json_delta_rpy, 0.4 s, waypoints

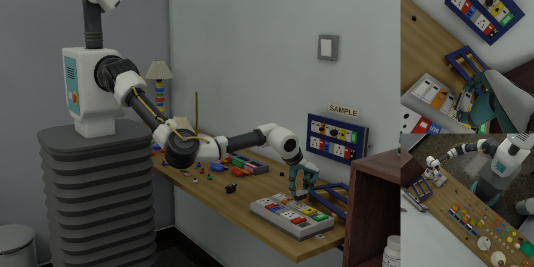R 481 -554 99, 0 1 -100, 100 4 0, 43, tips 15 16 124, 24 74 125, 6 75 125, -10 42 56, -22 41 51. Base. Camera -529 -1539 682, 51 82 -27, 85 -53 -1

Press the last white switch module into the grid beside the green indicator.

{"arm": {"position": {"x": -8.9, "y": -72.8, "z": -10.8}, "rotation": {"roll": -0.2, "pitch": 0.3, "yaw": -1.4}, "grip": 0.30, "thumb": {"thumb_x": 1.3, "thumb_y": 20.0, "thumb_z": -4.1}, "index": {"index_x": -0.9, "index_y": -8.9, "index_z": -1.3}, "middle": {"middle_x": -0.8, "middle_y": -9.5, "middle_z": -3.2}, "ring": {"ring_x": -0.5, "ring_y": -0.5, "ring_z": 0.6}, "little": {"little_x": 0.4, "little_y": 0.0, "little_z": -0.1}}, "base": {"forward": 0.0, "left": 0.1, "turn_left": -0.1}}
